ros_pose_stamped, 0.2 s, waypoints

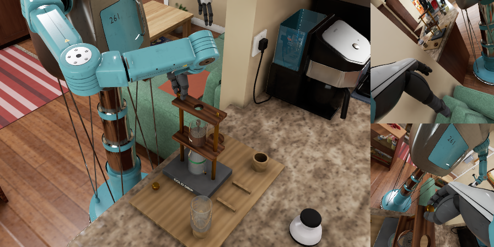R 407 -170 331, 0 0 -100, -75 66 0, 18, tips 15 31 124, 21 64 125, 4 65 125. L 200 510 244, 0 0 -100, -64 77 0, 96, tips 15 12 123, 21 -106 124, 4 -106 125. Base. Camera 772 -912 938, -32 68 -66, 91 42 -1
right_pose: {position: {x: 0.4067, y: -0.1703, z: 0.3310}, orientation: {x: 0.413, y: -0.911, z: 0.000, w: 0.001}}
right_gripper: {position: 0.0180}
right_thumb: {thumb_x: 0.0151, thumb_y: 0.0312, thumb_z: 0.1238}
right_index: {index_x: 0.0214, index_y: 0.0639, index_z: 0.1253}
right_middle: {middle_x: 0.0042, middle_y: 0.0646, middle_z: 0.1254}
left_pose: {position: {x: 0.2003, y: 0.5098, z: 0.2436}, orientation: {x: 0.342, y: -0.940, z: -0.001, w: 0.001}}
left_gripper: {position: 0.0960}
left_thumb: {thumb_x: 0.0152, thumb_y: 0.0120, thumb_z: 0.1231}
left_index: {index_x: 0.0212, index_y: -0.1057, index_z: 0.1242}
left_middle: {middle_x: 0.0041, middle_y: -0.1062, middle_z: 0.1253}
base: {forward: 0.0000, left: 0.0000, turn_left: 0.000}

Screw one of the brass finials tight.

right_pose: {position: {x: 0.4050, y: -0.1695, z: 0.3299}, orientation: {x: 0.215, y: -0.977, z: 0.000, w: 0.001}}
right_gripper: {position: 0.0030}
right_thumb: {thumb_x: 0.0161, thumb_y: 0.0377, thumb_z: 0.1217}
right_index: {index_x: 0.0213, index_y: 0.0579, index_z: 0.1234}
right_middle: {middle_x: 0.0042, middle_y: 0.0606, middle_z: 0.1239}
left_pose: {position: {x: 0.2001, y: 0.5097, z: 0.2437}, orientation: {x: 0.342, y: -0.940, z: -0.001, w: 0.001}}
base: {forward: 0.0000, left: -0.0001, turn_left: 0.000}
